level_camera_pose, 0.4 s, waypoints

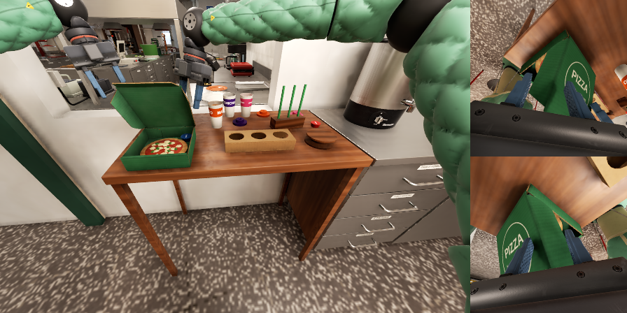R -155 169 533, -24 95 -22, 85 10 -52, 54. L -376 128 516, 27 95 -15, 72 -10 68, 55. Base. Head 2 36. Camera 334, 0 59 80, 100 0 0
R461542383476595478585510448054 L406532379527595485572490568055 B500500500 E500500

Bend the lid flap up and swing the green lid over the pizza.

R461542383476595479585510449054 L406532379527595485572490569055 B500499500 E498500
